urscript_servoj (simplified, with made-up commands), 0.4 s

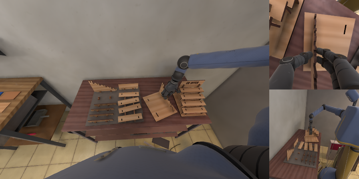R joints 99 56 -123 118 -64 -1 39, 600 -338 90, -7 8 -99, -34 94 10, 7, tips 0 -16 176, 15 14 178, -15 14 178. Torso joints 810. Camera 132 -12 800, 62 -3 -78, -5 -100 0
servoj([1.7315, 0.9832, -2.1381, 2.0588, -1.1121, -0.0221, 0.6733])
rq_move(243)
set_thumb([0.000, -0.016, 0.176])
set_index([0.015, 0.014, 0.178])
set_middle([-0.015, 0.014, 0.178])
set_torso([0.810])

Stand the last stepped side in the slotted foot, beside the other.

servoj([1.7327, 0.9833, -2.1372, 2.0593, -1.1137, -0.0211, 0.6742])
rq_move(225)
set_thumb([0.000, -0.021, 0.176])
set_index([0.015, 0.020, 0.178])
set_middle([-0.015, 0.019, 0.178])
